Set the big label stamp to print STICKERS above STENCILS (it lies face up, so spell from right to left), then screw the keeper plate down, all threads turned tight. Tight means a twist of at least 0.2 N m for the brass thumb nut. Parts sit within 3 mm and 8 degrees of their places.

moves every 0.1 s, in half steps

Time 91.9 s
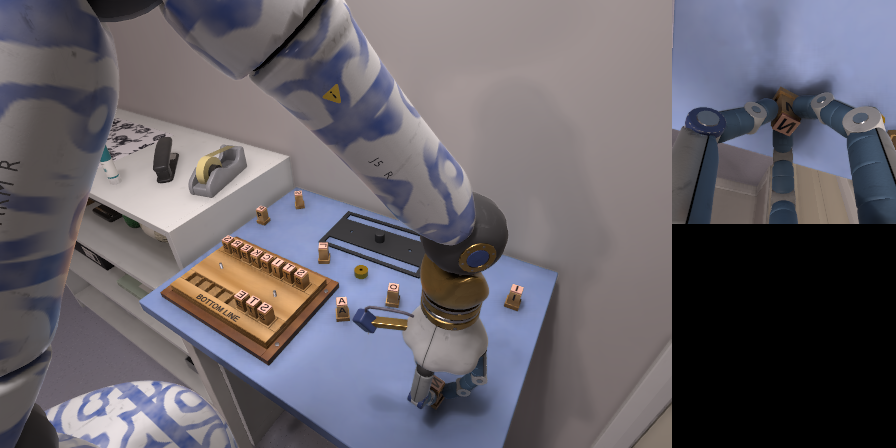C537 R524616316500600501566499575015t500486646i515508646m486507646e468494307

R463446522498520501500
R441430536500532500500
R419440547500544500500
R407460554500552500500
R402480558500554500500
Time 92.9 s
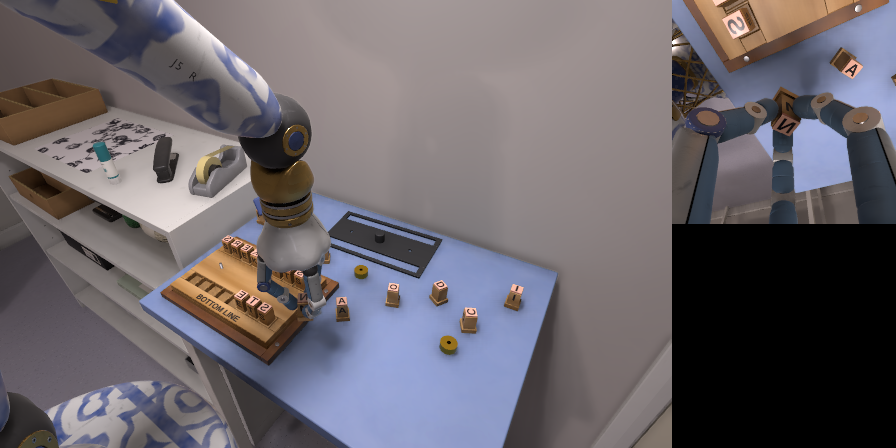C537 R479600343500600500600500499015t500486646i515508646m486507646e437483299

R402500558500556500500
R402500558501556502500
R407498554501552502500
R416500549501548502500
R441500536501534502500
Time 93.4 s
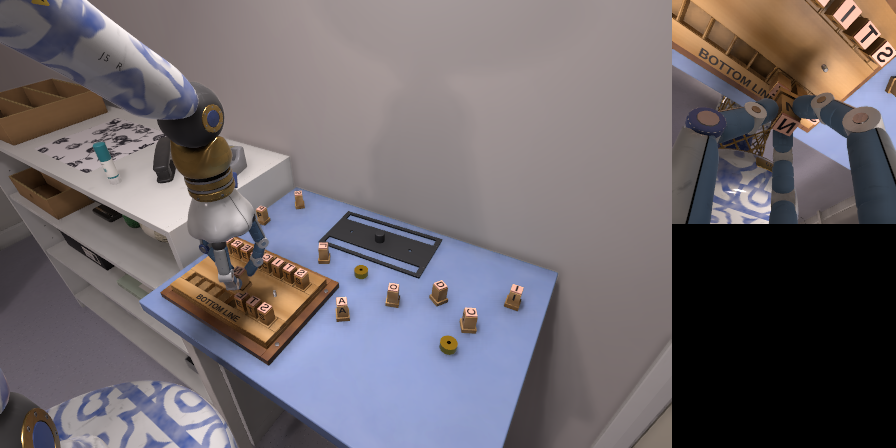C537 R455600357501600499589499455015t500486646i515508646m486507646e426485303

R463504522501522502500
R484516509
R494528502
R500530500500500500500
R503524500
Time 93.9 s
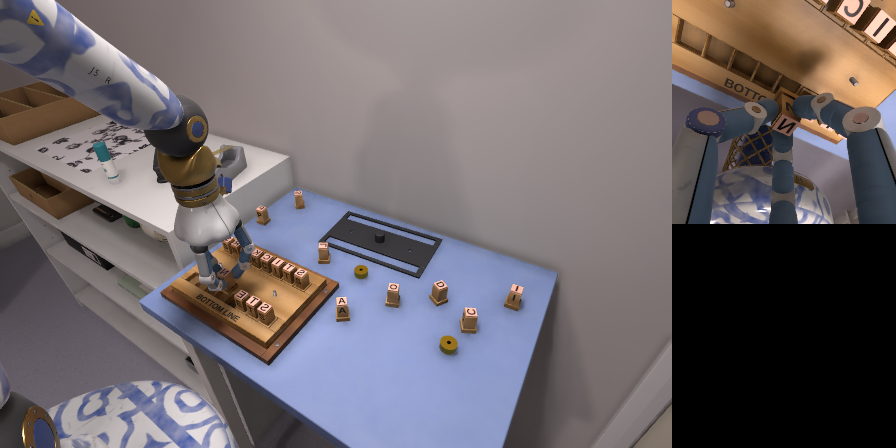C537 R448605361500600500582500443015t500486646i515508646m486507646e422487307

R502514499
hold
hold
hold
R501508502499498498500
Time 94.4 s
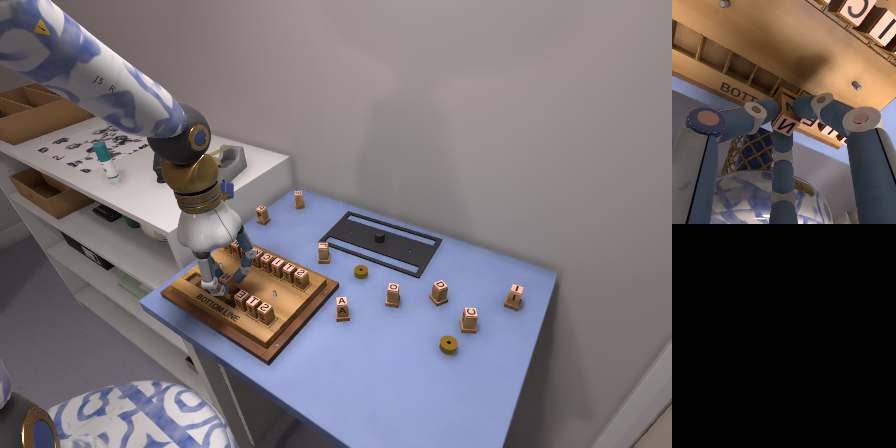C537 R448607361500600500582500443015t500486646i515508646m486507646e422488309

R501518502497496497500i494498497m508498496
R501520502499496498500
R500516500
R502516499
R500516500t500502499m507498497
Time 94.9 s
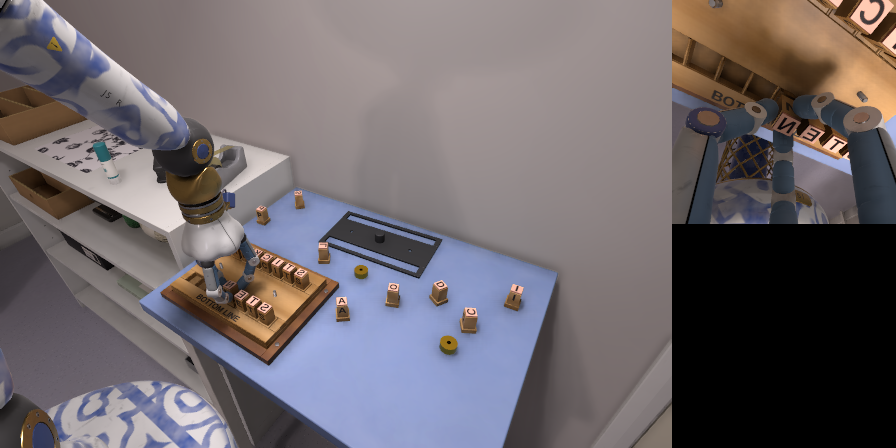C537 R448612361501600499583498445015t500486646i516508646m486507646e421490313

R500510500
hold
hold
Ri495498498m506498498
R500498500t500501500i498499500m502499500
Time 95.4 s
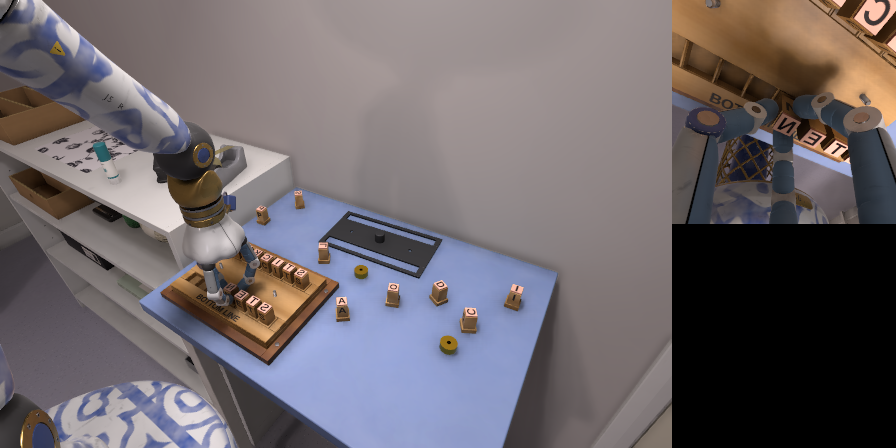C537 R448613361501600499583498445015t500486646i516508646m486507646e421491314

Rt500499500i501500500m499500500
Rt500498500i501501500m499501500
Rt500498500i502501500m499501500
Rt500497500i502502500m498502500
R500496500t500493500i505503500m495503500
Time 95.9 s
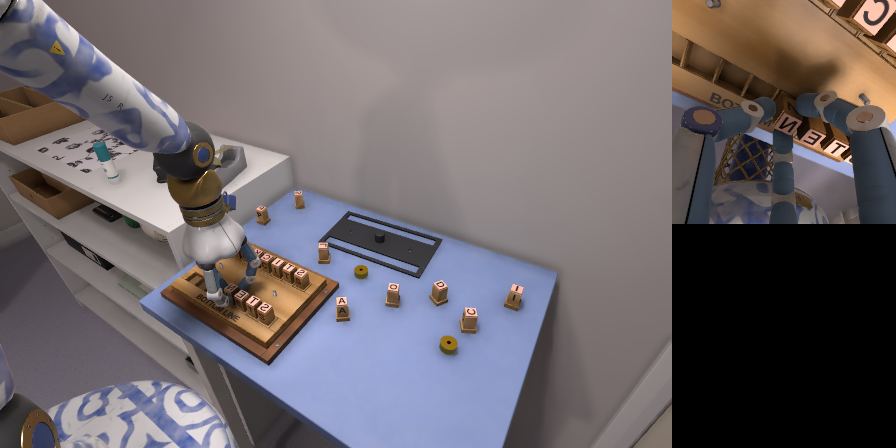C537 R448613361501600499583498445022t500483646i518510646m484509646e421490313

R500490500t500489501i508505500m491506500
R500480500t500490501i506504500
R503472500
R519472497500496500500
R537476494500488500500t500499500
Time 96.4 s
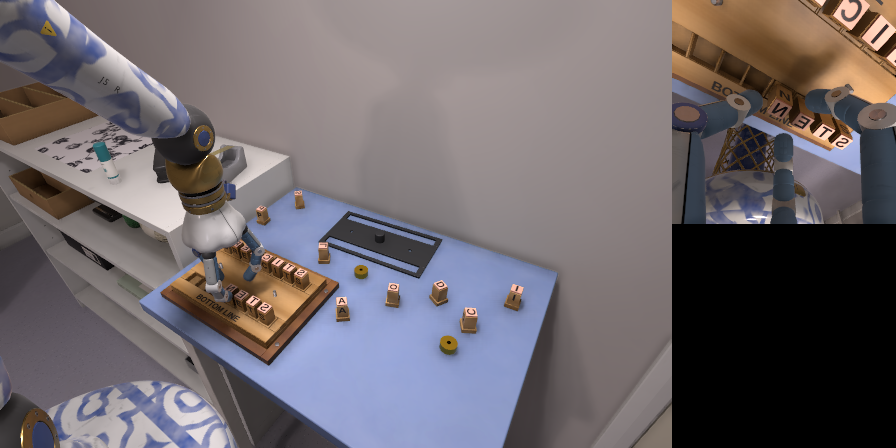C537 R451607361501600499585499447041t500472647i525514646m475514647e422488310

R569486491498480501500i500501500e524498503
R594496487498472501500
R610500484500468500500
R615500482500466500500
R619500481500466500500
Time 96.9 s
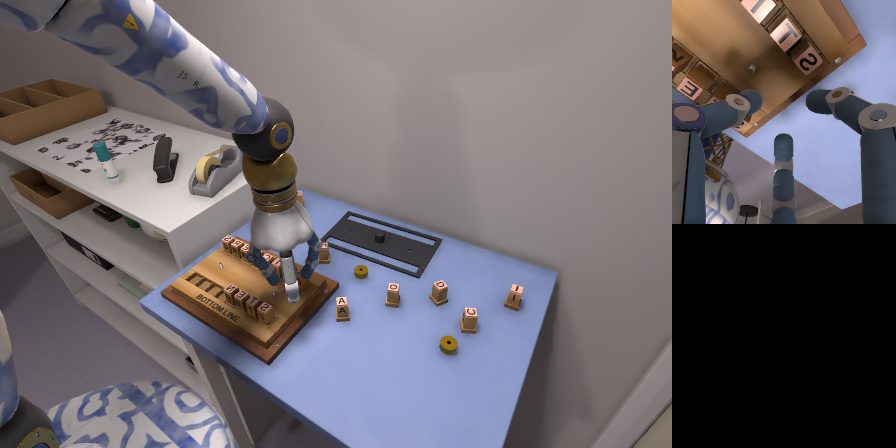C537 R478606357500600499596499472041t500471647i525515646m475514647e434489313

R617500483500466500500
R617500483500466500500
R620500483502464499500
R617500483502464499500
R616500481500466500500
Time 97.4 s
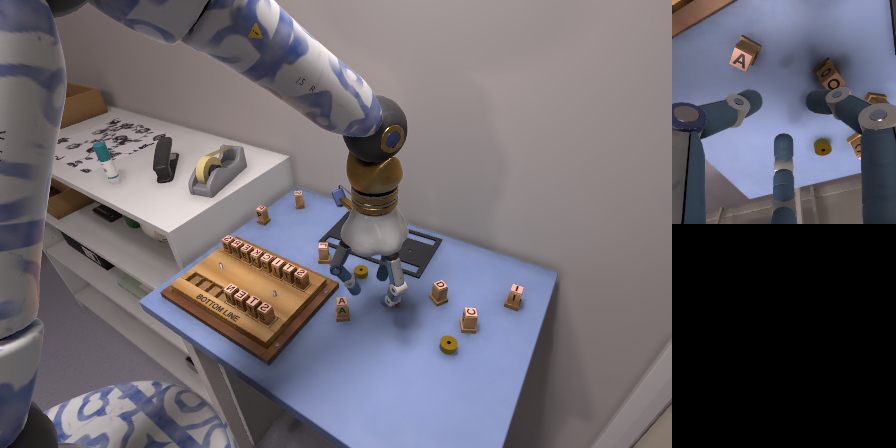C537 R508606352500600499600500502041t500471647i525515646m475514647e452495318

R617506483500466500500
R617512483502466499500
R610518484502468499500
R599522486502470499500e569548509
R573518489502478499500
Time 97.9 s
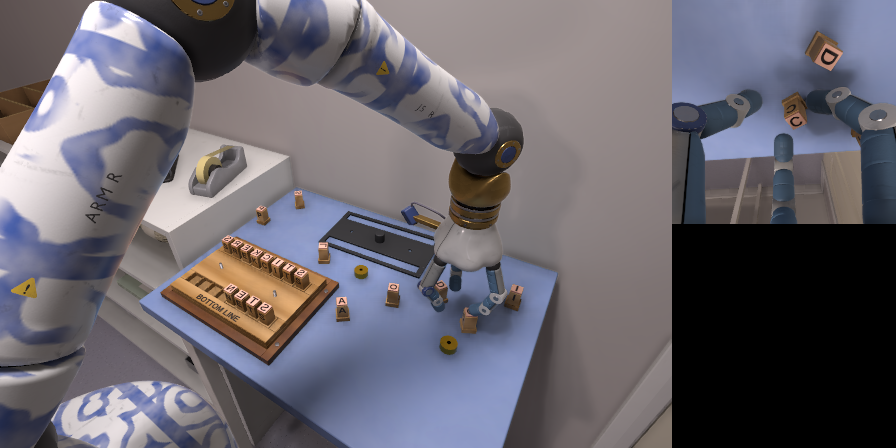C537 R541610347499600500594501534041t500471647i525515646m475514647e473506321

R544512493502486499500
R521504497
hold
hold
hold
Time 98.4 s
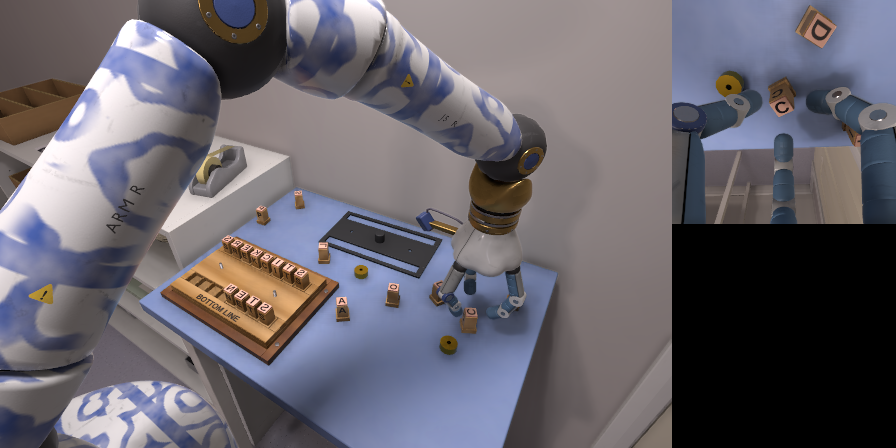C537 R545611347500600500593500538041t500471647i525515646m475514647e478510321

R498508501t500503500i498499500m502499500
R498518501t500509500i493496500m507496500
R500524500t500512500i490494500m510494500
R500526500t500512500i490494500m511494500
R500522500t500506500i496497500m505498500
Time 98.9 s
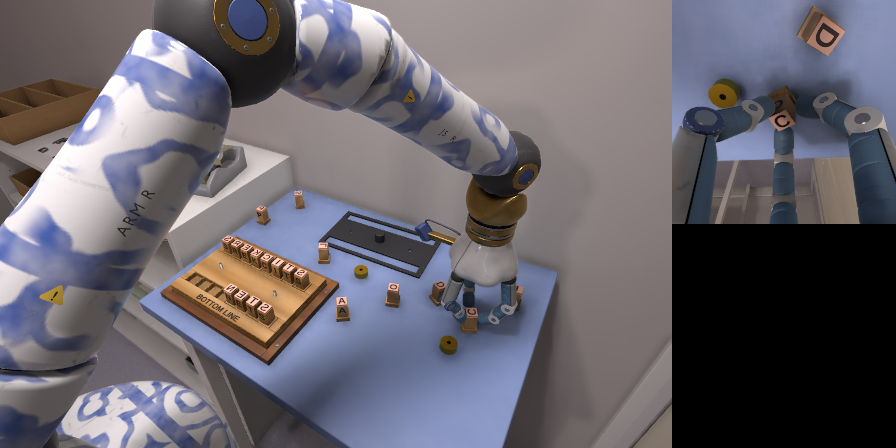C537 R545616347500600500593500538019t500483647i515509647m484510647e479512322

R500514500t500501500i496497500m501500500
R500506500t500503498i497498498m504496497
Rt500507497i493496497m508493496
Ri495497497
Ri496498498
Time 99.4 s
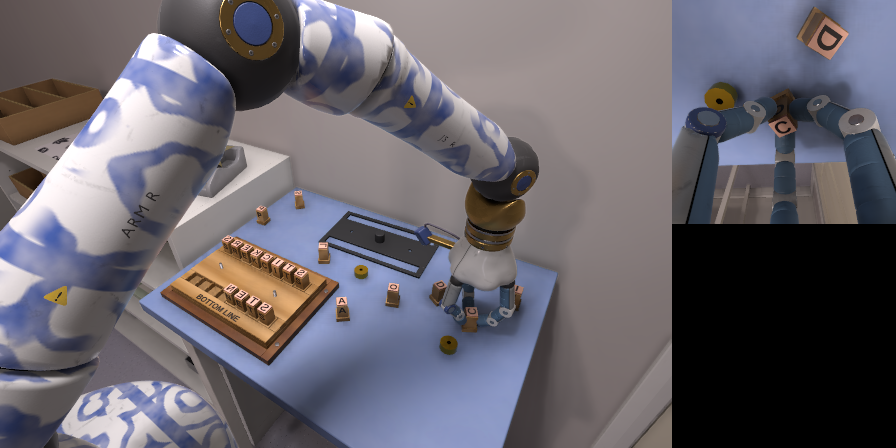C537 R545618347500600500593500538015t500484647i512507645m485510647e480512323

Rt500504498i499500499m505495497
hold
R500494500
R498486501i498499499
R493476501500498500500
R483466502500494500500m504494497
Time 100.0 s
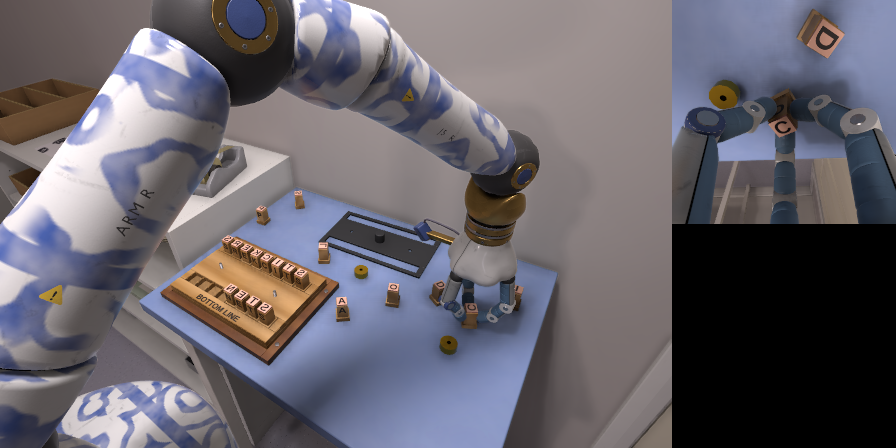C537 R544615347500600500592500538016t500484647i513507645m485510647e478511322

R458446507500488500500
R430430514500478500500
R404440517500470500500
R390462519498466501500t500506498i497499499m505494497
R382482520498464501500m506493497
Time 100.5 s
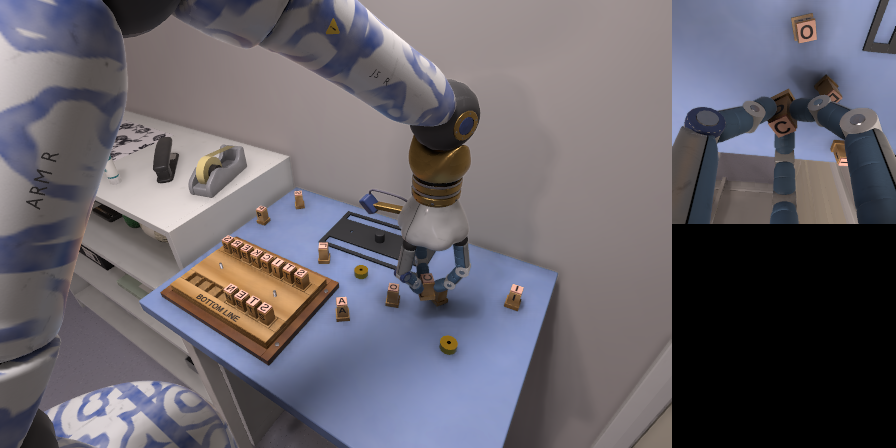C537 R524601351501600501582499557016t500484647i512507645m485509646e463496315

R382494520498464501500t500507497
R382498520498464501500i497498499
R382500520500464503500
R385500520500464503500t500505498i498499499m506493497
R384500519498464501500t500506497m506493496
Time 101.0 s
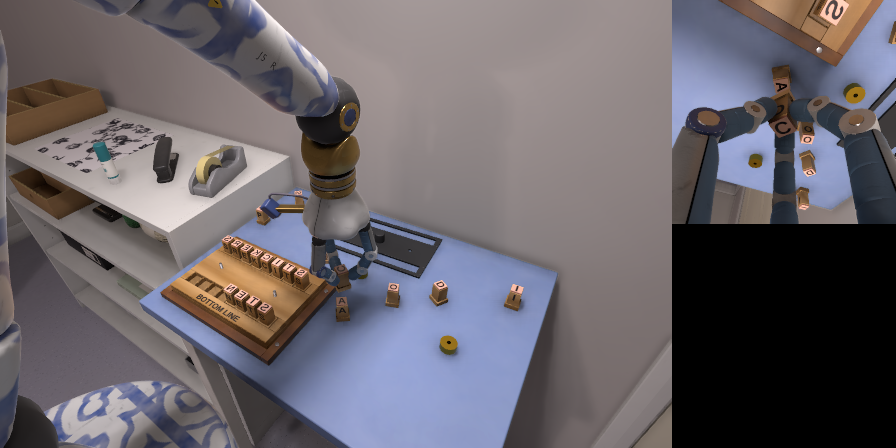C537 R492600356501600501558499581015t500485647i512507645m485510647e448488308

R384500522498464501500t500505498m506493497
R385498520500464503500i500499500m505494497
R385498520500464503500i499499499m505493497
R385500520500464500500t500506497i498499499m506493496
R390500519500466500500
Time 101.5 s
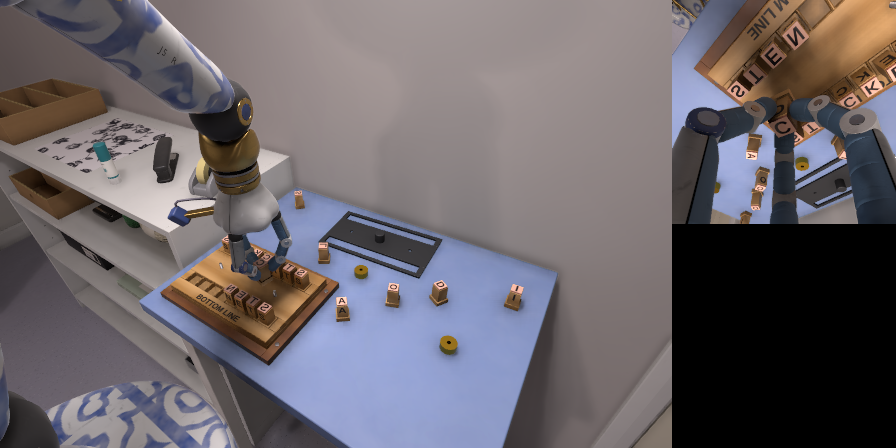C537 R463600361501600500530500595016t500484647i512507645m485509647e439485304

R402500516500470503500
R427500513500478503500i497498499m507492496
R453504509500486503500
R479516503500492500500
R496528501500498500500
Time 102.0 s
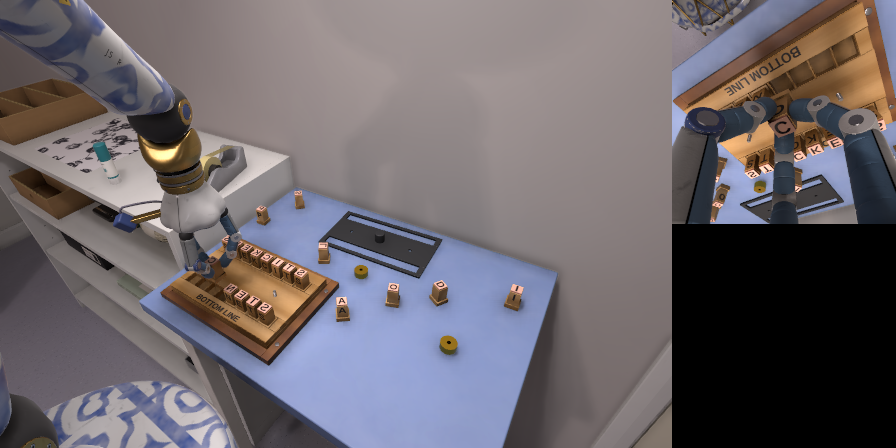C537 R443602365501600500509500600015t500484647i512507645m485509647e434485305

R500530500t500505498i501500500m505494497e494508521
R502524499e493508517
R500512500
Ri499500499
Ri497499499
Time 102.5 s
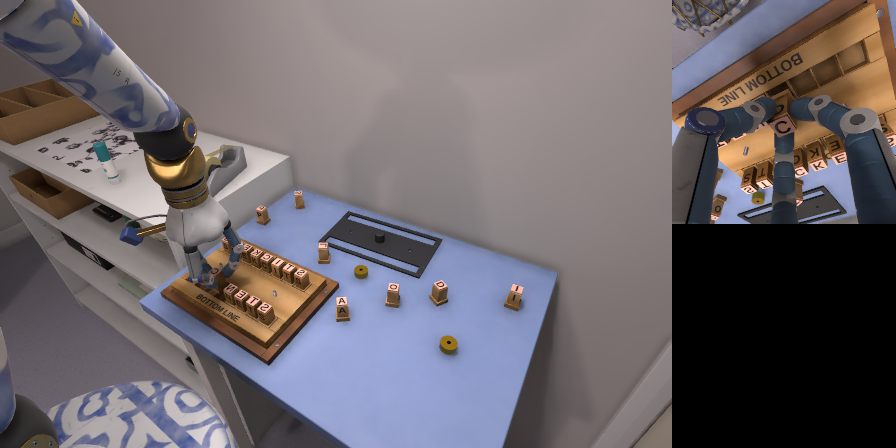C537 R443607365500600500509500600016t500484647i513507645m485509647e433487308

hold
R502500499i498499499
R502508499499498498500
R500516497496496498500
R500518497
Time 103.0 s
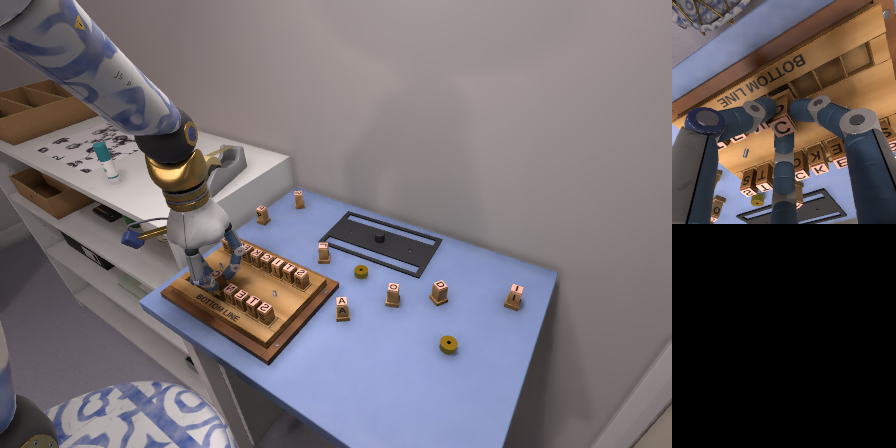C537 R443609365501600499508501600016t500484647i512507645m485509647e433488310

R502516499
R502518499
R500518500
R500510500
hold
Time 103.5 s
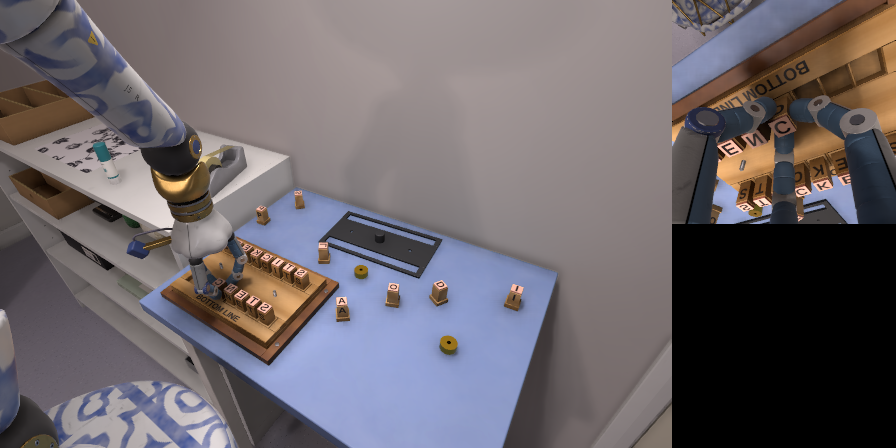C537 R443613365501600498507502600016t500484647i512507645m485509647e433489313

hold
Rt500503499i499499500m503496499
Rt500499500i499500500m501500500
R500498500i501501500m499500500
Rt500498500i502501500m499501500
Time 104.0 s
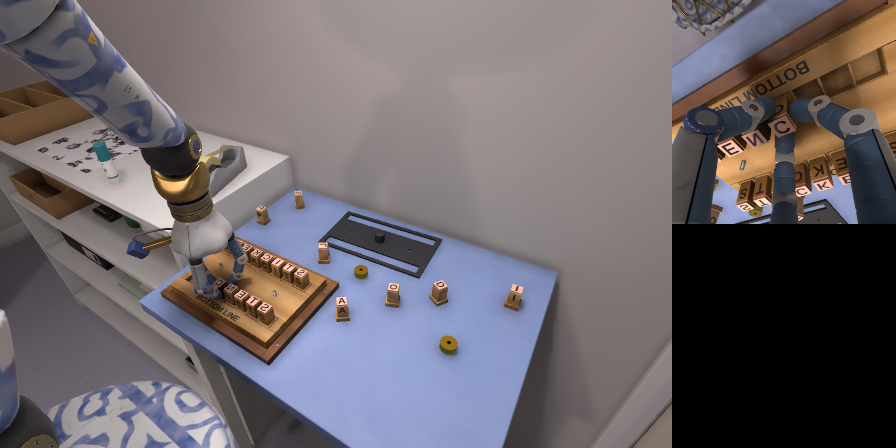C537 R443613364501600498507502600017t500483647i512507645m484510647e433489313

Rt500498500i503501500m498501500
Rt500497500i503502500m497501500
R500496500t500492500i508505501m493504500
R500490500t500490500i510506501m492504500
R500480500
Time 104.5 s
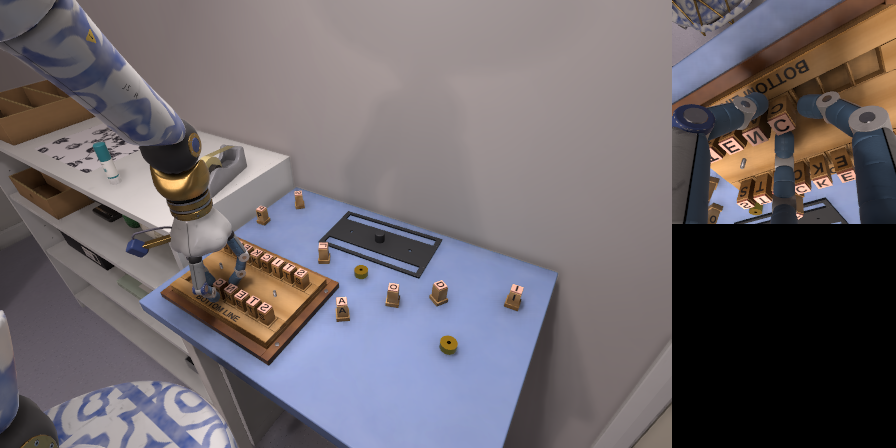C537 R443612364501600498507502600033t500475647i520512646m478513647e433489312

R503472500500502500500m497501499
R517472498502512499500
R537478497502526499500
R568488496500548500500i501500500
R595496494500568500500
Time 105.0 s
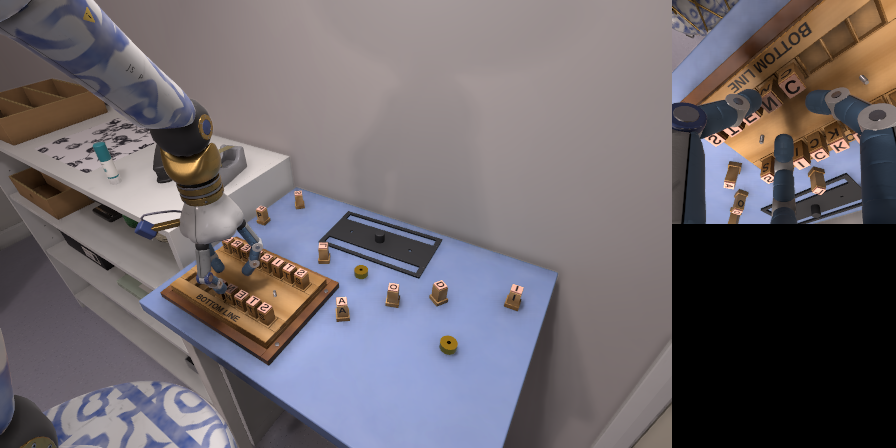C537 R451606364501600499528501596041t500471647i525514646m475514646e435487308

R611500494502580499500
R618500493502586499500
R620500491500588497500
R621500493500588497500
R621500493500588497500
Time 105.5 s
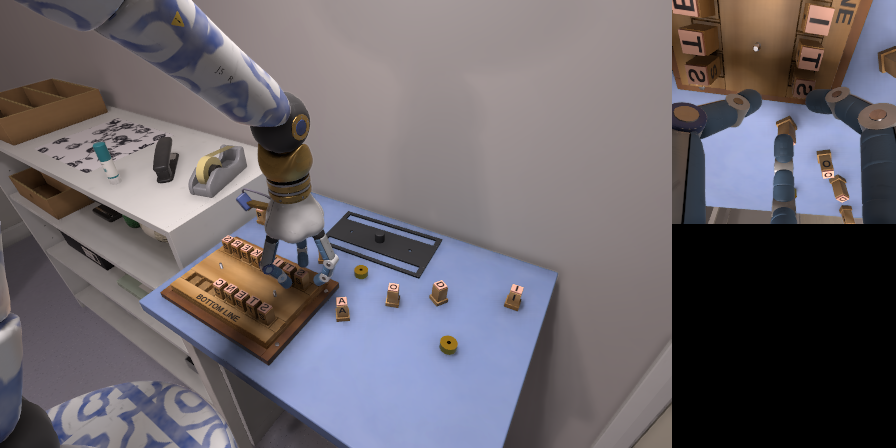C537 R483606362500600499588501547042t500471647i525514646m475514646e444491315

R623500492503586497500
R620500491503586497500
R620500491500588497500
R621500493500586497500e544548544
R620500491502586499500
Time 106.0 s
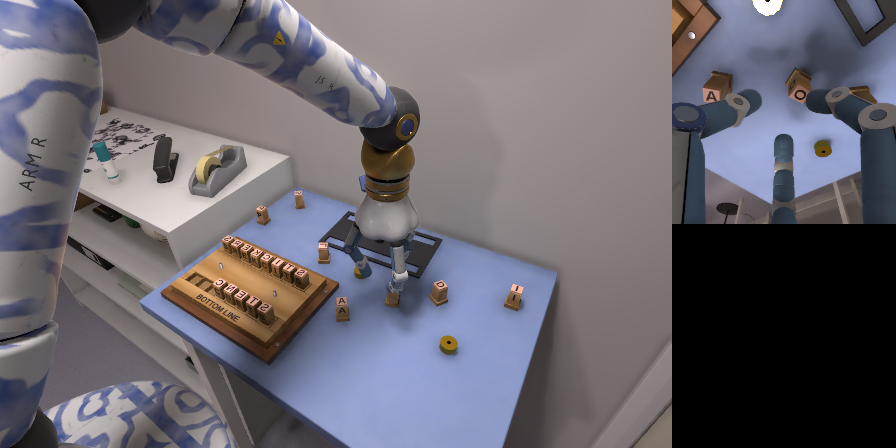C537 R516606360500600499594500466042t500471647i525514646m475514646e456501325

R621500493503588497500
R619502494502586496500
R621506493500586497500
R618510493502584499500
R613518492502582499500
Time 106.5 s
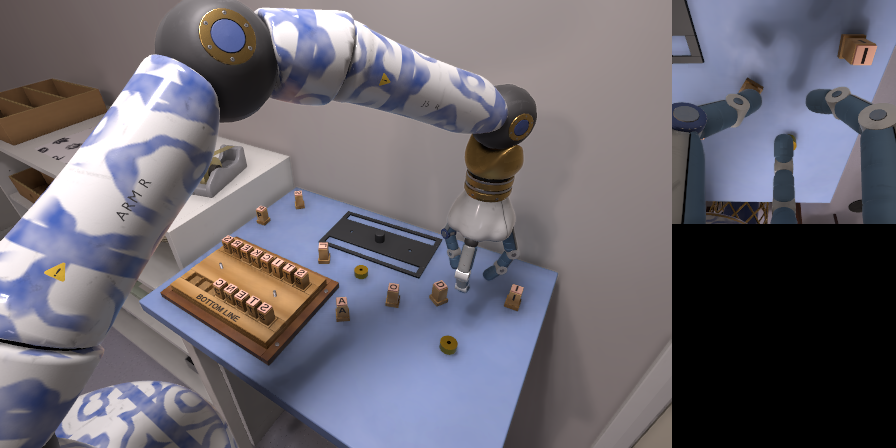C537 R549607357499600499539499408042t500471647i525514646m475514646e476520332

R601522494502574499500
R575520495503554497500
R547514499503534497500
R521506500502516499500
hold
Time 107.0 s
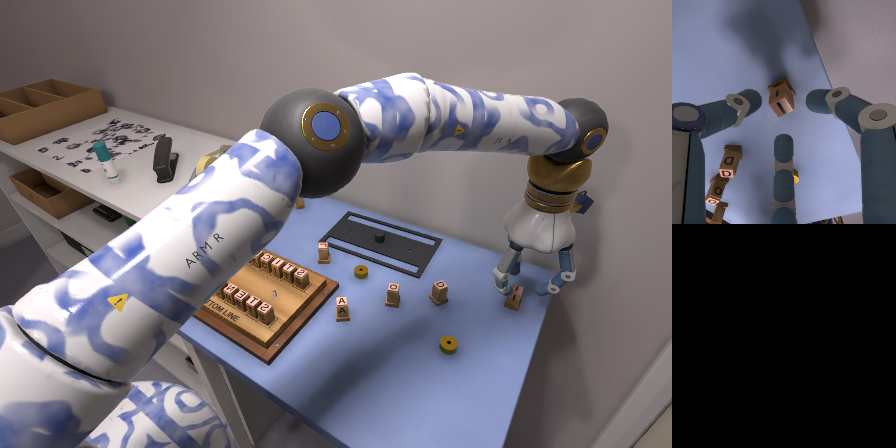C537 R567611356499600500495500400042t500471647i525514646m475514646e491536329

hold
hold
hold
R501506502t500504499i498499500m502499500
R501516502500498500500t500510499i493496500m507496500
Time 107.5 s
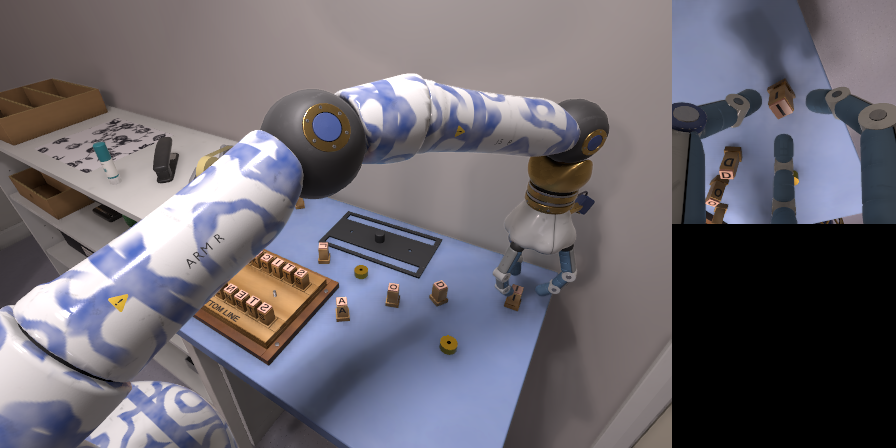C537 R567611356500600500495500400042t500471647i525514646m475514646e491537329

R501522502t500513499i490494500m510495500
R498524501t500512500i490494500m510495500
R498520501t500504500i495498500m506497500
R500512500t500499500i495497500m499500500
Rt500502499i497498498m503497498
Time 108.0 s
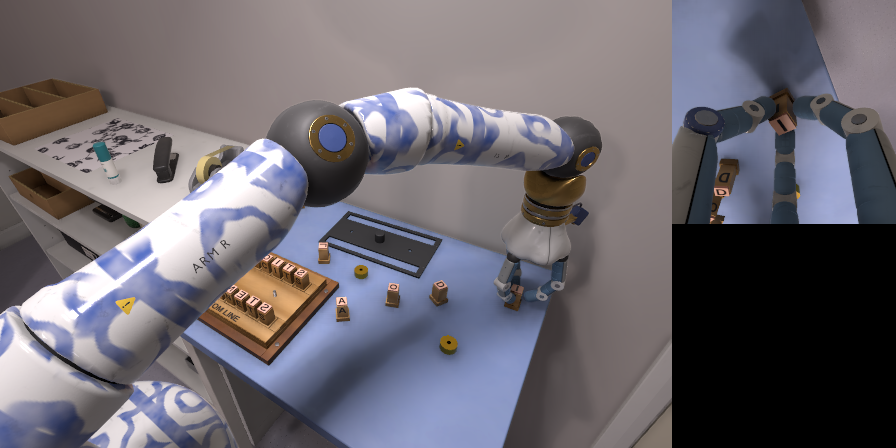C537 R567617357500600500496500400019t500483647i514508647m484510647e492539329

Rt500506497i494496496m506495496
R500500500
Ri497498498
Rt500503499i499500500m503497499
R500498500m503496499
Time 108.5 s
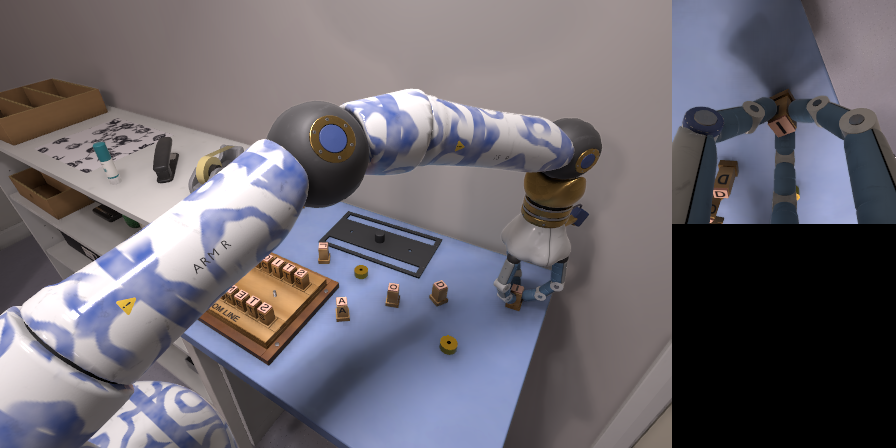C537 R567617357500600500496500400015t500484646i512506645m485510646e492539329

R500494500
R497486500
R493476501500494500500
R483466502500488500500
R457446503500470500500
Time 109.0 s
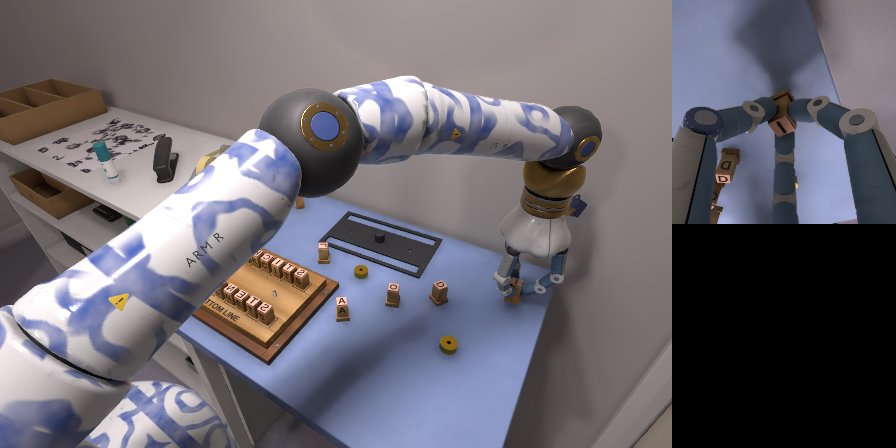C537 R565613357500600500500500400016t500484646i512507645m484510646e490535330

R429430506500452500500
R402440509500434500500
R386462509500422500500t500505498i499498499m505495497e405410503
R379482510497418500500i498498499m506495497
R377494511497418500500
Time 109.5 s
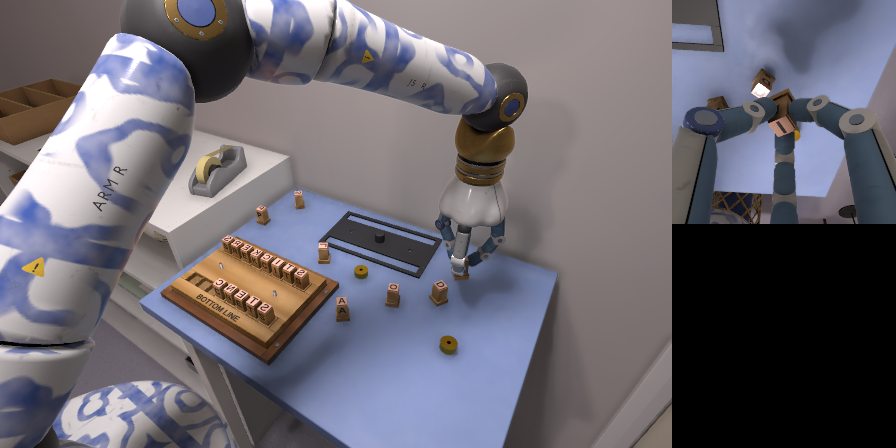C537 R539600359501600501558500419015t500484646i512506645m485510646e467511330

R380498511497418503500t500505498
R382498510497418503500
R379500510498418501500
R379500510498418501500
R380500512498418501500
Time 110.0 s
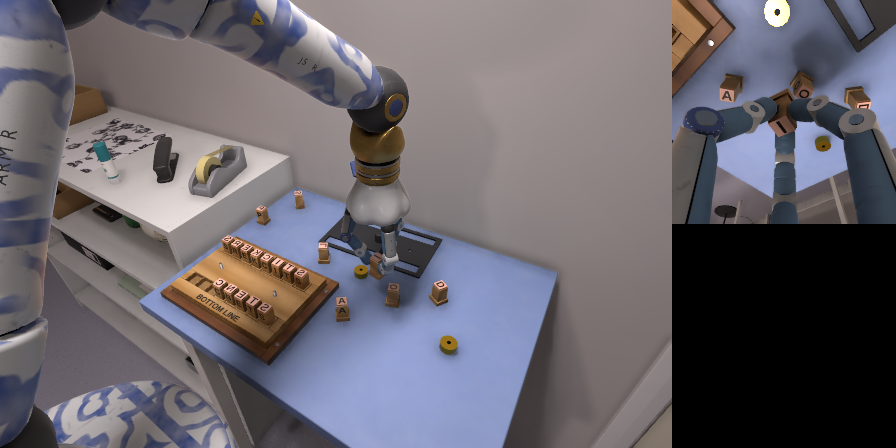C537 R507600362501600501598499482015t500484646i512506645m485510646e449496321

R380500512498418501500
R382500510500418503500
R382498510498418504500
R384498510498420501500
R383500512498420501500
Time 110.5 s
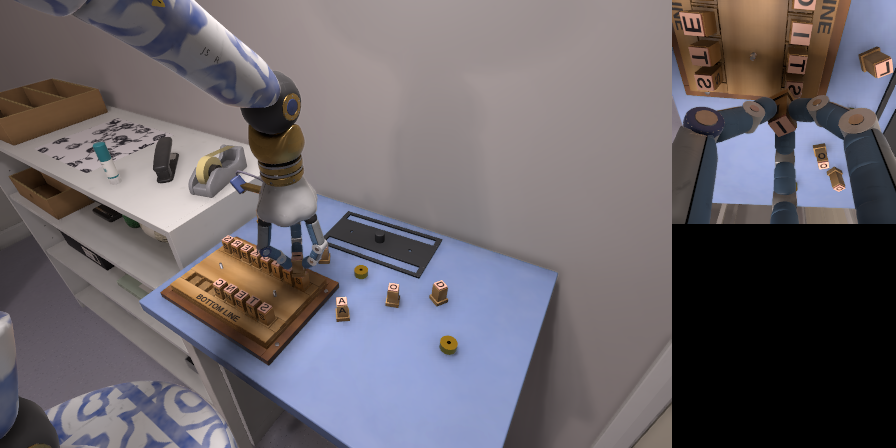C537 R474600365501600500582499557015t500484646i512506645m485510646e439488311

R383500512498420501500m505494497
R384500510498420501500
R389500509500424503500
R400500510500432503500
R426500506498450501500
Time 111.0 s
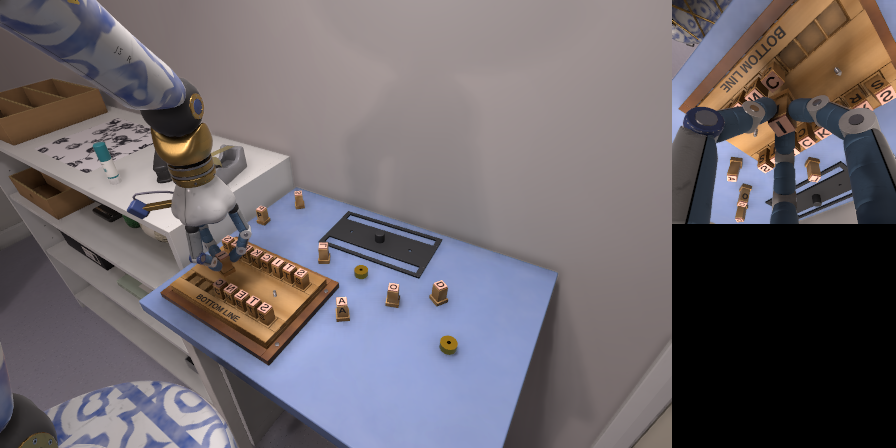C537 R446600368501600500529500596015t500484646i512506645m485510646e433486306

R453502504498468501500
R479516503501484502500i499499500m504494498
R493528501t500504498i500500501m503495498
R500530500
R502524499i500500499
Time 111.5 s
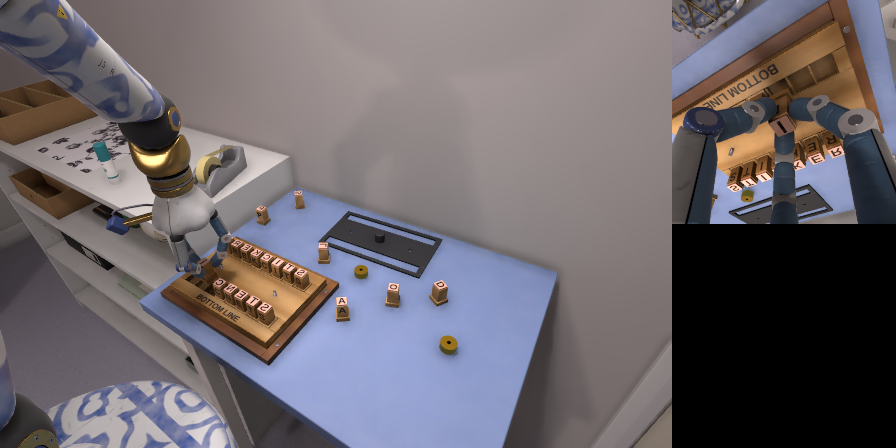C537 R437604369500600500508500600016t500484646i512507646m484509646e431487309

R502514499i499499499
hold
hold
hold
R502506499499498498500
R500514497499494496500
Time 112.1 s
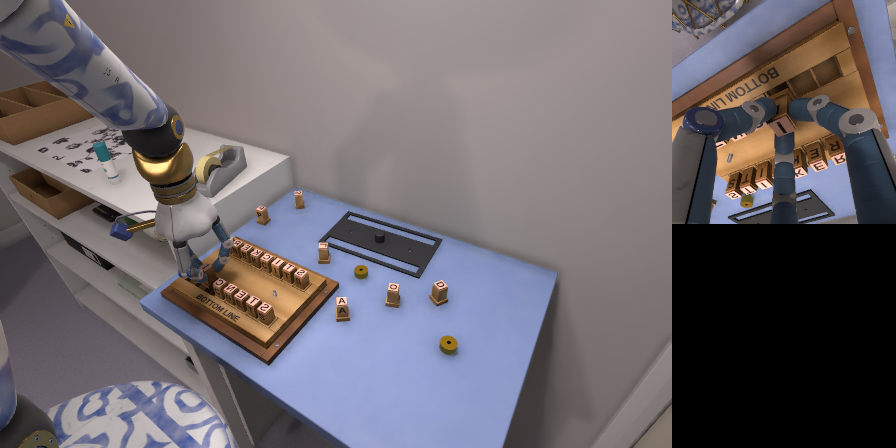C537 R437608369501600500508500600016t500484646i512506645m484510646e431488311

R500516497
R500516497
R500518500
R500518500
hold
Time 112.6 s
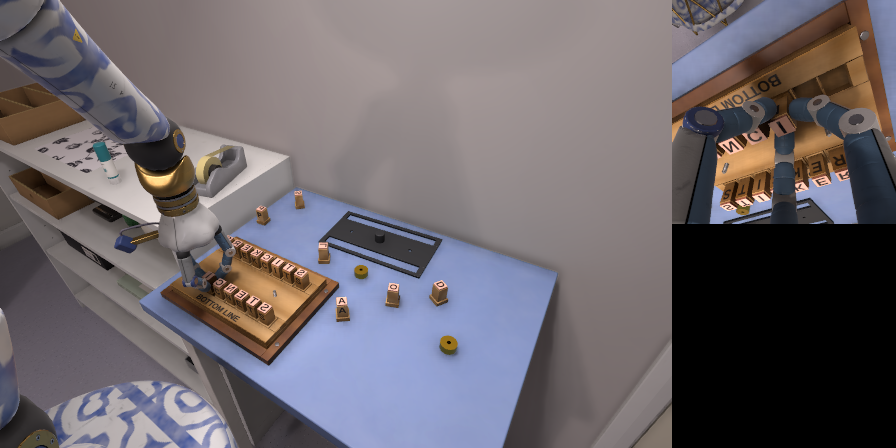C537 R437613368502600500506500600016t500484646i512506645m484510646e431490314

R500502500i498499499m504494497
Rm505494497
Rt500505498
Rt500504499m504496498
Rt500501500i499500500m501498500
R500498500t500499500i501500500m499500500
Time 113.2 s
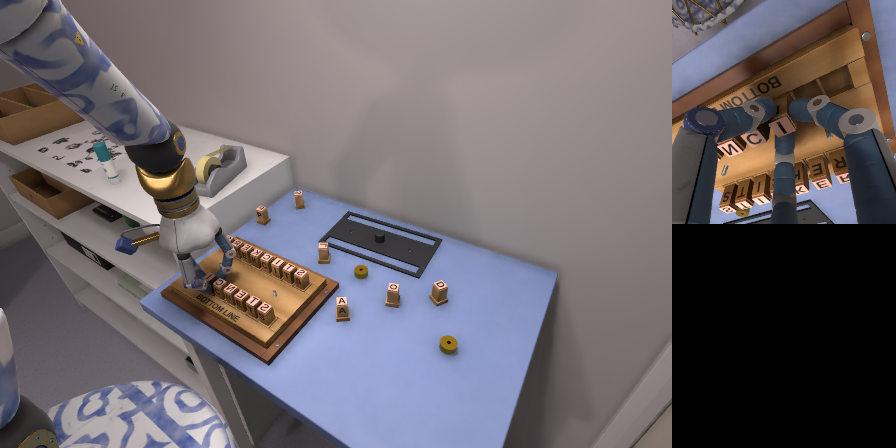C537 R437613368502600500506500600016t500484646i512507645m484510647e431490314

Rt500498500i501501500m499500500
Ri502501500m498501500
Rt500498500i503502500m498501500
R500498500t500494500i507504501m495503500
R500496500t500490500i510506501m492504500
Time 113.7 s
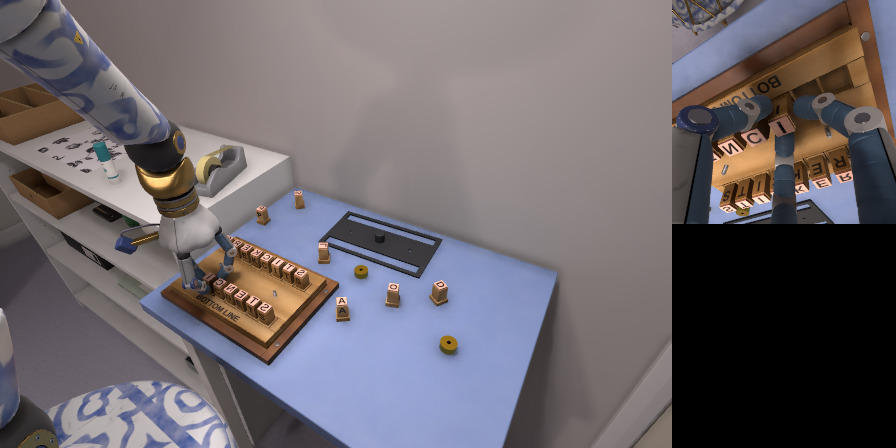C537 R437612368502600500506500600027t500479646i517509646m480512647e431490314

R500490500t500491500i509506501m494503500
R500480500
R503470500i503502500
R517472507e498494489
R534480515
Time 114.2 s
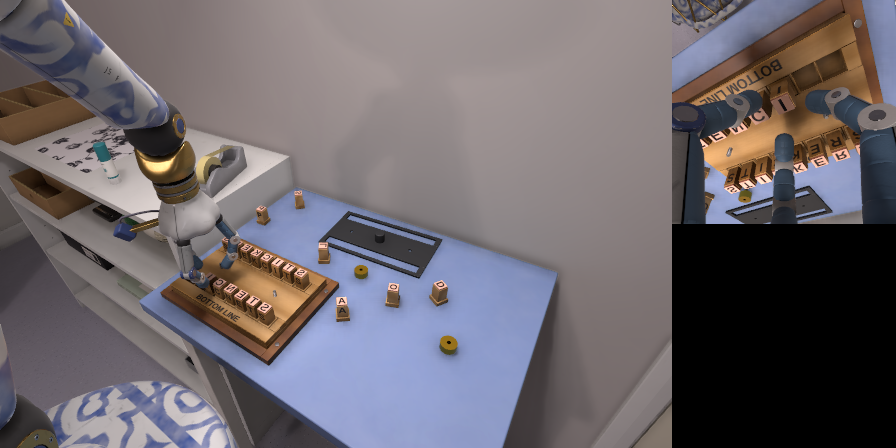C537 R440606369502600500506500600041t500471646i525514646m475515647e431488311

R563492527
R591498540
R607500547
R611500549501500502500
R614500549501500502500
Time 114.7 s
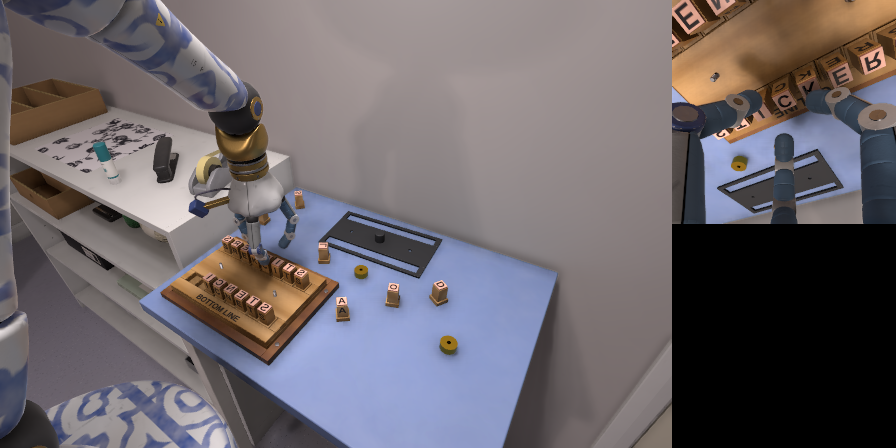C537 R463606379501600500506500600041t500471646i525514646m475515647e440493320

R610502547
R595510542501500502500
R577518534
R548522522
R522522510
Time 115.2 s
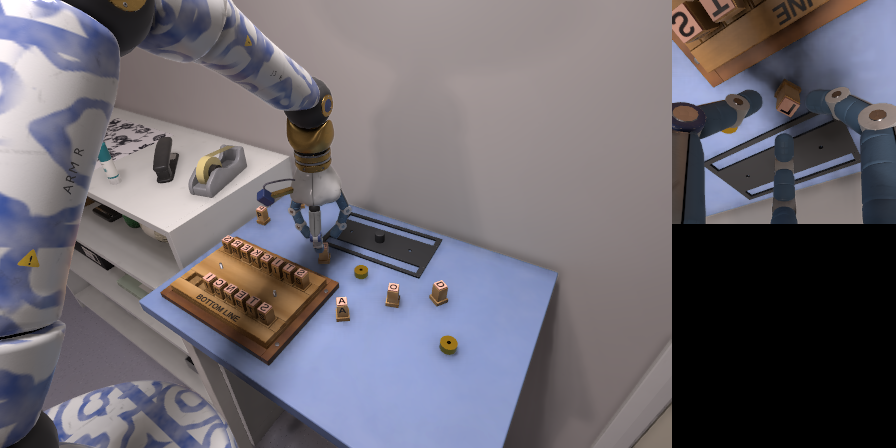C537 R487610390499600500506500600041t500471646i525514646m475515647e452503330

R505514503
hold
hold
R500500500
Rt500502500i498499500m502498500
R498508501t500508500i493496500m507495500
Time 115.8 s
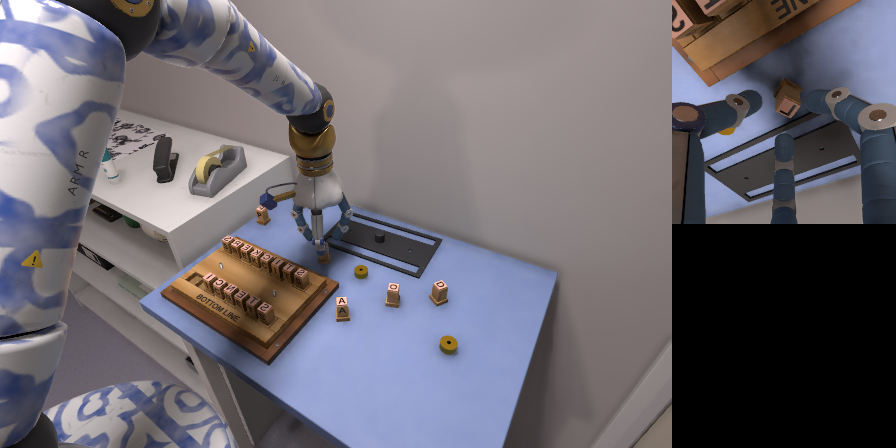C537 R487611390500600500506500600041t500471646i525514646m475515647e453505330

R498516501500502500500t500511500i490494500m510494500
R500524503t500512500i490494500m511494500
R500526500t500502500i497498499m503498499
R500520500t500505498i493496497m508496497
R500512500t500504498m508496496
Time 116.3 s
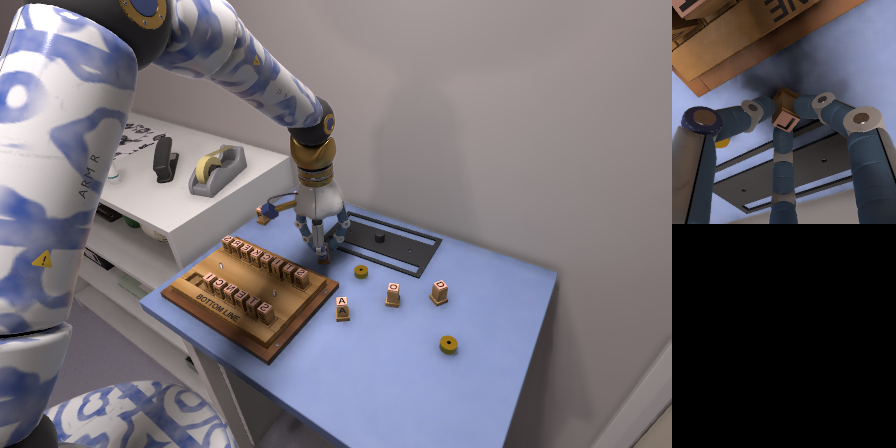C537 R487617390500600500507500600018t500483646i516508646m485508646e454507333

R500506500i493497497
hold
Rm507498497
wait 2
R500500500
R500496500
